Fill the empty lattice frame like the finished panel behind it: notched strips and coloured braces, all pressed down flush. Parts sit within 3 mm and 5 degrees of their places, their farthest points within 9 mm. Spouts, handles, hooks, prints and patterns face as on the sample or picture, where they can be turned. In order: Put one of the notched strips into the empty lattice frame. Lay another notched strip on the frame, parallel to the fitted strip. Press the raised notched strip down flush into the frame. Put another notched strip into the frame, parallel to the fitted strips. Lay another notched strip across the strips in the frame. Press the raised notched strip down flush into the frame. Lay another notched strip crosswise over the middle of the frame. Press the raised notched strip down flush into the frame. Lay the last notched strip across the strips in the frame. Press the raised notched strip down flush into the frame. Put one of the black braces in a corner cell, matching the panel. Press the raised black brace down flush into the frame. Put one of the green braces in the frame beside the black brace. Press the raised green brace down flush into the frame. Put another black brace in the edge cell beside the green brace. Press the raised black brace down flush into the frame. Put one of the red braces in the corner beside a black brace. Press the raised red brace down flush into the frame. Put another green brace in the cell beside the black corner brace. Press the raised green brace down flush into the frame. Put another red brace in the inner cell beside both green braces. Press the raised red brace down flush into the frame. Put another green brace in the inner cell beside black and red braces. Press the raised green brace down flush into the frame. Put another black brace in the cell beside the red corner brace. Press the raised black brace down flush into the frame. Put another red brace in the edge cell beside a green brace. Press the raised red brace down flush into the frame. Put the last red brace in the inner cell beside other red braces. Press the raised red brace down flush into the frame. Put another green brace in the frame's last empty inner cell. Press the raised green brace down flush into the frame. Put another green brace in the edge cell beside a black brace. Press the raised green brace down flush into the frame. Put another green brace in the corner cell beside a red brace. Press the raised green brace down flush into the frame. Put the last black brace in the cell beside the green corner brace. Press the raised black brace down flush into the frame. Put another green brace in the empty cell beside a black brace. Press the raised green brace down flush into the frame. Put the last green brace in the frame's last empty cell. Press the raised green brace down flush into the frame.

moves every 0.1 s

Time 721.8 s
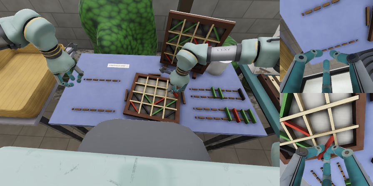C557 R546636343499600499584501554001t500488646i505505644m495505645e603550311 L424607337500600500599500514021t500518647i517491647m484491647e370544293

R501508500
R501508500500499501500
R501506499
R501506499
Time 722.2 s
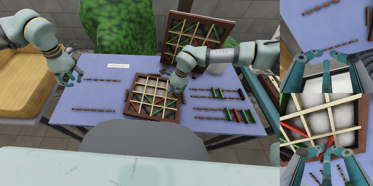C557 R546639343498600499584502555001t500488646i505505644m495505645e603552311 L424607337500600500599500514021t500518647i517491647m484491647e370544293

R501505499500500500500
R501505499
R501504499
hold
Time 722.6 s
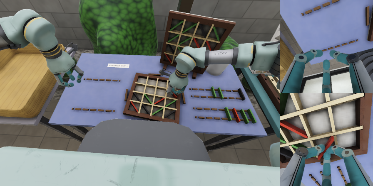C557 R546640344498600499584502555001t500488646i505505644m495505645e603553311 L425607337500600500599500514021t500518647i517491647m484491647e370544293

hold
R501501499
R501499499t500519489i479486483m521486482
Rt500507497i492495495m508495495
Rt500499500i501500500m499500500
Rt500498500i502501500m499501500
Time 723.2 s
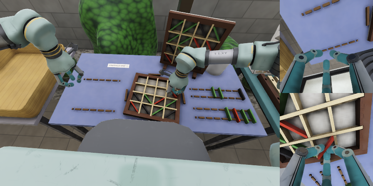C557 R546640343498600499584502555004t500487646i505506644m494505645e603553311 L425607337500600500599500514021t500518647i517491647m484491647e370544293

Rt500497500i503501500m498501500
Rt500497500i503502500m497502500
Rt500494500i507503501m492503500
Ri508503502m492503501
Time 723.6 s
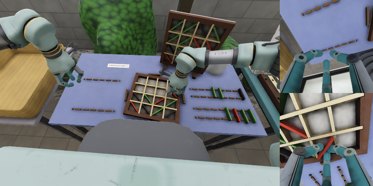C557 R546640343498600499584502555012t500482646i509508645m490507645e603553311 L424607337500600500599500514021t500518647i517491647m484491647e370544293

Rt500498500
Ri505501501m496502501
R500498499
R501495500
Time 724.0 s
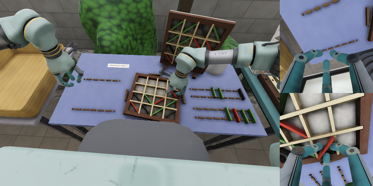C557 R546640343499600499584502555023t500480646i516510646m484510646e603553311 L424607337500600500599500514021t500518647i517491647m484491647e370544293

R501491500
R501488500
R501486498
R498488497
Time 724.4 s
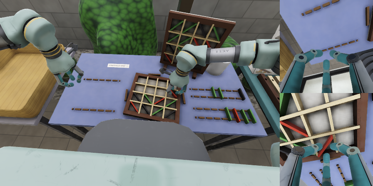C557 R546637343499600499584502555023t500480646i517510646m483510646e603551311 L424607337500600500599500514021t500518647i517491647m484491647e370544293

R495491495500501500500
R492496495500502500500
R492500494
R494505495
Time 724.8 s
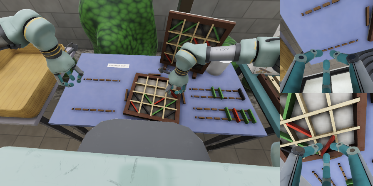C557 R544636342499600499584502553023t500480646i517510646m483510646e602550312 L424607337500600500599500514021t500518647i517491647m484491647e370544293

R497509496
R499512498
R501514498
R501516498
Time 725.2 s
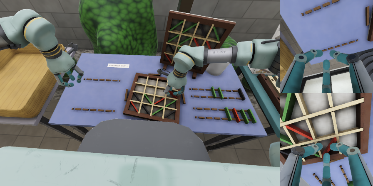C557 R543638342499600500585501553023t500480646i516510646m483511646e602552312 L424607337500600500599500514021t500518647i517491647m484491647e370544293

R501516498i502500501m499499501
R501514498
R501511498
Ri502501502m498500502
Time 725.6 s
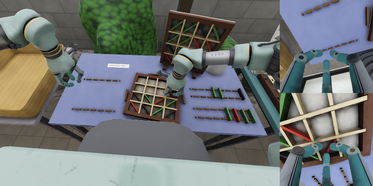C557 R543641343499600500585501553023t500480646i517509646m484510645e601554313 L425607337500600500599500514021t500518647i517491647m484491647e370544293

hold
hold
R500503497
R501496497
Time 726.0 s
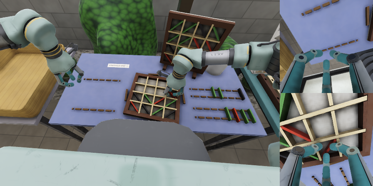C557 R543641343499600500585501553022t500480646i516509646m483510646e601554313 L425607337500600500599500514021t500518647i517491647m484491647e370544293

R504485496499501501500i503502503m498501503
R510476494499502501500i502501501m498500501
R522473490500505501500t500504499i494497498m505497498
R536480485500507500500t500502501i498499499m503499499
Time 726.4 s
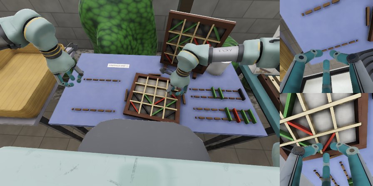C557 R547634340498600499586502551021t500482646i516509647m484509647e604550310 L425607337500600500599500514021t500518647i517491647m484491647e370544292

R550489480500510500500t500501500
R558495478500512499500i501500500
R562498477500513499500
R562499476500513499500
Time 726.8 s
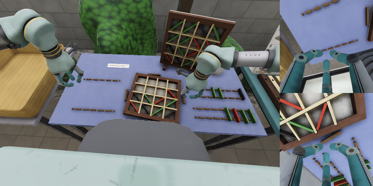C557 R565633334499600499592501539020t500482646i516509647m484509647e618548299 L424607337500600500599500514021t500518647i517491647m484491647e369544293

R563499476500513500500
R562499475501512500500
R563499476501512499500
R562499475500513499500
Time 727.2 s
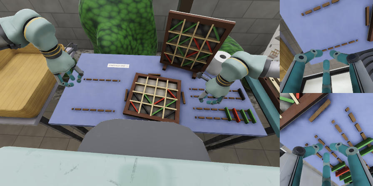C557 R585633326499600500597501526020t500482646i516509647m484509647e631548282 L424607337500600500599500514021t500518647i517491647m484491647e369544293

R563499476500513499500
R562500476500513499500
R562504476500513499500
R562508475500513499500
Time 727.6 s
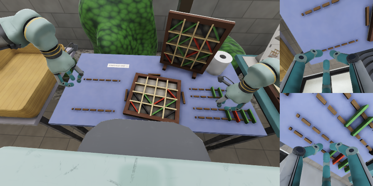C557 R605633319500600500599500511020t500482646i516509647m484509647e640549264 L424607337500600500599500514021t500518647i517491647m484491647e369544293

R560511476500513499500
R556513478500512499500
R545512482500509499500
R532509487500506499500
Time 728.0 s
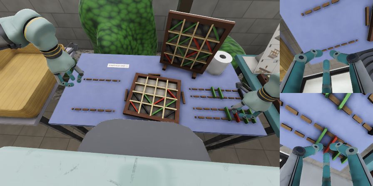C557 R623638312500600500600500498020t500482646i516509647m484509647e643551251 L424607337500600500599500514021t500518647i517491647m484491647e369544293

R517504493
R507501496500502500500
hold
hold
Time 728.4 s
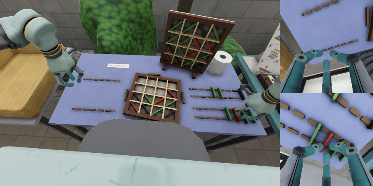C557 R626639311500600500600500496020t500482646i516509647m484509647e644551248 L424607337500600500599500514021t500518647i517491647m484491647e369544293

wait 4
R498498500
hold
hold
hold
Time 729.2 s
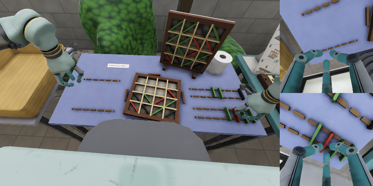C557 R626639311500600500600500496020t500482646i516509647m484509647e644551249 L424607337500600500599500514021t500518647i517491647m484491647e369544293

hold
R500503501
R500508503
R499513503
R499514501
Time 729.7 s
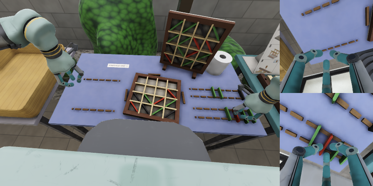C557 R626642312500600500600500496020t500482646i516509647m484509647e643552250 L424607337500600500599500514021t500518647i517491647m484491647e369544293

R499513499
R500509499
R500505499
hold
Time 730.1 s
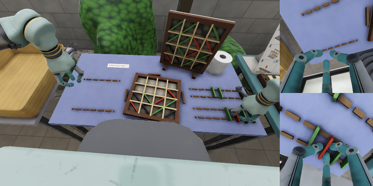C557 R626645312500600500600500496020t500482646i516509647m484509647e643553252 L424607337500600500599500514021t500518647i517491647m484491647e369544293

hold
Rt500503500i496498500m504497499
Rt500504500m505497500
Ri496498500
Rt500504500i495498500m504497500
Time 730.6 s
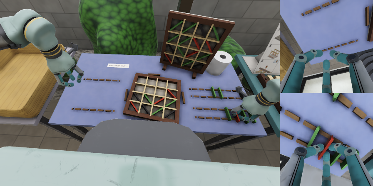C557 R626645312500600500600500496013t500485646i513507647m488507647e643553252 L424607337500600500599500514021t500518647i517491647m484491647e369544293

Rt500504500i496497500m505497500
Rt500499500i495497500m501499500
Ri495496500
R499499499i494496499
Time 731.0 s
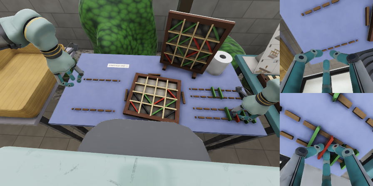C557 R626645312500600500600500496009t500484647i509506648m490506647e643553252 L424607337500600500599500514021t500518647i517491647m484491647e369544293

Rt500506498i494496496m507496496
Rt500516492i482489486m520489487
R499499499499499500500t500525485i473483475m529483476
Rt500527483i471482472m530482473
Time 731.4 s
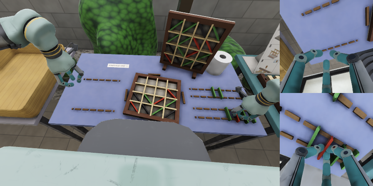C557 R626645312500600500600500496002t500486646i505504646m494504645e643553252 L424607337500600500599500514021t500518647i517491647m484491647e369544293

hold
Rt500525484
hold
hold
R500492499
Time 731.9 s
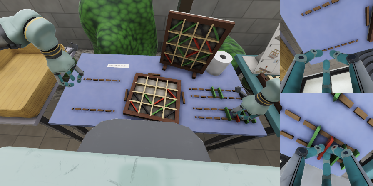C557 R626645312500600499600500497001t500487645i504505645m494504645e643553252 L424607337500600500599500514021t500518647i517491647m484491647e369544293

R499484500
R499474500
R495468500
R486470504500498500500
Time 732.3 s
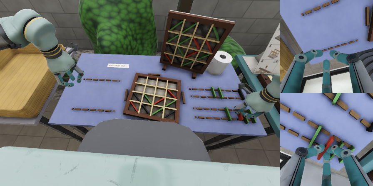C557 R625638312500600499600500497001t500487645i504504645m494504645e643551250 L424607337500600500599500514021t500518647i517491647m484491647e369544293

R473476508500495500500
R457486515500492500500e493492530 Le501500501
R445493519500490500500e489492542
R437497523500488500500e484492554
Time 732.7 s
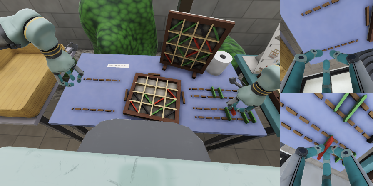C557 R612633318500600500600500505001t500487645i504504645m494504645e642549257 L424606337500600500599500514021t500518647i517491647m484491647e369544293

R434498523500487500500
R433498523500487500500
R433498523500488501500
R433498523500488501500
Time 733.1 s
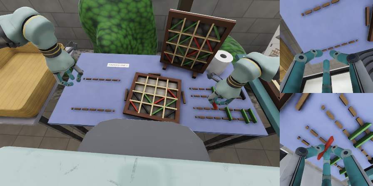C557 R590632325500600499598500520001t500487645i504504645m494504645e635546275 L424605337500600500599500514021t500518647i517491647m484491647e369543293

R433499523500488501500
R432499523500487501500
R433499523501487501500
R433499523501487501500
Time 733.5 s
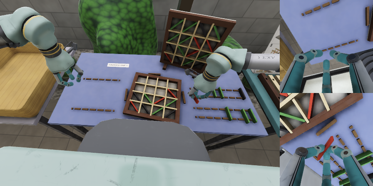C557 R568632333500600499594500534001t500487645i504504645m494504645e623547293 L424606337500600500599500514021t500518647i517491647m484491647e369543293

R433499523501487501500
R433501523500487501500
R434503522500488500500
R436505522500488500500
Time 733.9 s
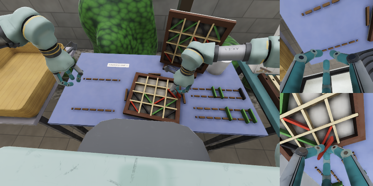C557 R547633341500600499588501547001t500487645i504504645m494504645e607548308 L424606337500600500599500514021t500518647i517491647m484491647e370543293

R440506521500489500500
R452505516500491501500
R467504511500494501500
R482501505501496501500
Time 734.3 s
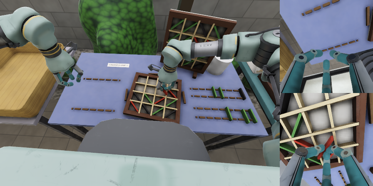C557 R532635346500600499583501555001t500487645i504504645m495504645e592550317 L425606337500600500599500514021t500518647i517491647m484491647e370543292

R493500502
hold
hold
hold
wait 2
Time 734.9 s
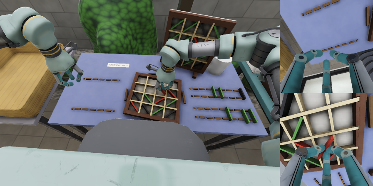C557 R530635347499600499583501556001t500487645i504504645m495504645e590551318 L425606337500600500599500514021t500518647i517491647m484491647e370543293

hold
R502499498
hold
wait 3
R502502499500501500500
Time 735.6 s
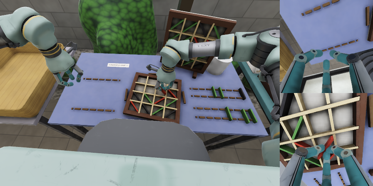C557 R530635347499600499583501556001t500487645i504504645m495504645e590551318 L425606337500600500599500514021t500518647i517491647m484491647e370543293

R503505499499501501500
R503507499
R502507499
R501506499
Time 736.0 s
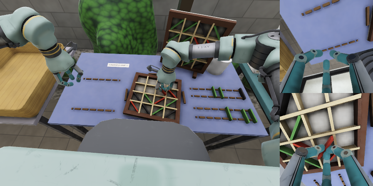C557 R531637347498600498583502555001t500487645i504504645m495504645e590552318 L425606337500600500599500514021t500518647i517491647m484491647e370543293

R501505499
R501505499
R501506499
hold
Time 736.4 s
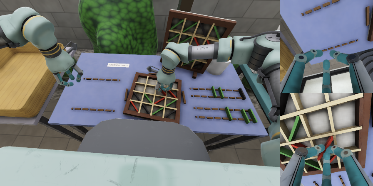C557 R531639347498600498583502556001t500487645i504504645m495504645e590553318 L425606337500600500599500514021t500518647i517491647m484491647e370543293

hold
hold
R502499498
R502495498501501500500
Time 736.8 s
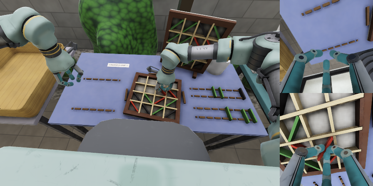C557 R531639347498600498583502556001t500487645i504504645m495504645e590554318 L425606337500600500599500514021t500518647i517491647m484491647e370543293

R502491498503501502500
R502489498505500503500
R501490498505500503500
hold
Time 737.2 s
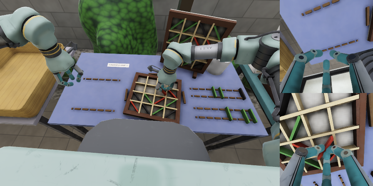C557 R531637347496600502583502555001t500487645i504504645m495504645e593552317 L425606337500600500599500514021t500518647i517491647m484491647e370543293

hold
hold
hold
hold
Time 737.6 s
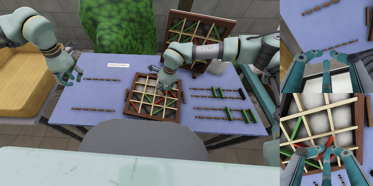C557 R531636347496600503583502555001t500487645i504504645m495504645e593552317 L425606337500600500599500514021t500518647i517491647m484491647e370543293

R501500499
R501502499
R501504499
R501505499
R501506499
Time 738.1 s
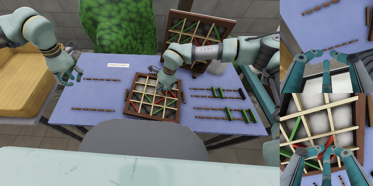C557 R531637347496600503583502555001t500487645i504504645m495504645e593553317 L425606337500600500599500514021t500518647i517491647m484491647e370543293

R501506499
R500506499500500501500
R501505499
R501505499
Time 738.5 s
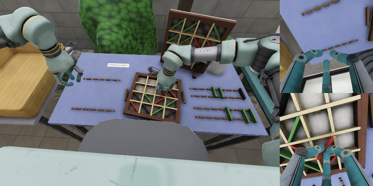C557 R531639347495600503583502555001t500487645i504504645m495504645e593554317 L425606337500600500599500514021t500518647i517491647m484491647e370543293

hold
hold
hold
hold
R501500499
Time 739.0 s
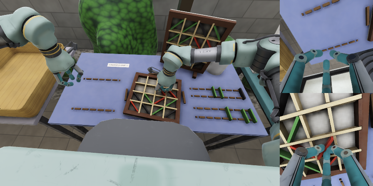C557 R531640347495600503583503555001t500487645i504504645m495504645e593555317 L425606337500600500599500514021t500518647i517491647m484491647e370543293

Rt500519489i478486481m522486482
R501499499t500507497i492495495m508495495
Rt500499500i501500500m499500500
Rt500498500i502501500m498501500
Rt500497500i502501500m498501500
Rt500497499i503501499m497501499
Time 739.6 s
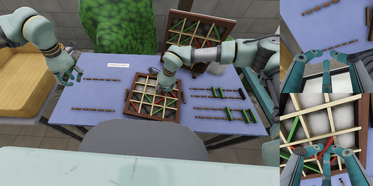C557 R531640347495600503583503555008t500484646i507506646m492506645e593555317 L425606337500600500599500514021t500518647i517491647m484491647e370543293

R501499499t500493500i509504500m493504500
Rt500495501i511505501m492504501
Rt500498501i508503501
Rt500501500m496502501
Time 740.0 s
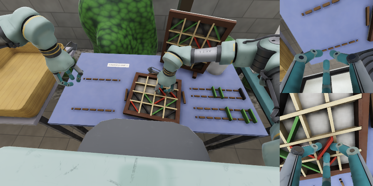C557 R531640347495600503583503555023t500479647i516510646m485510646e593555317 L425606337500600500599500514021t500518647i517491647m484491647e370543293

R501498499t500502500
R501495499t500501500
R502491500
R501488499
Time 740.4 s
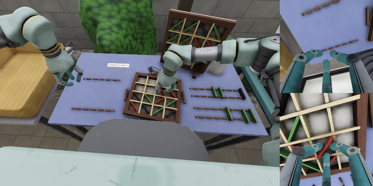C557 R531638347495600503583503555023t500480646i517510646m483510646e593554317 L425606337500600500599500514021t500518647i517491647m484491647e370543293

R501486499
R498488497499500499500
R495490495498501498500
R492496494496502498500
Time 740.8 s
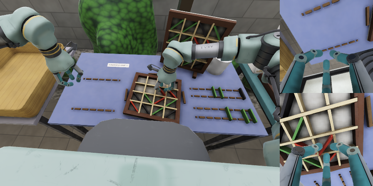C557 R530635347496600502584502555023t500480646i517510646m483510646e593552317 L424606337500600500599500514021t500518647i517491647m484491647e370543293

R491501493496503498500
R493505495497502498500
R497508497
R500510498
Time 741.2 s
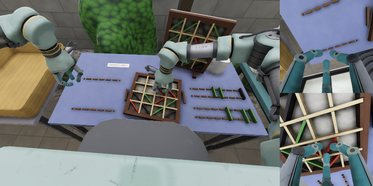C557 R528636345498600499585502553023t500480646i516510646m483510646e589552318 L425606337500600500599500514021t500518647i517491647m484491647e370543293

R501511498i501500501
R501512498m499500501
R501512498
R501511498i501501501
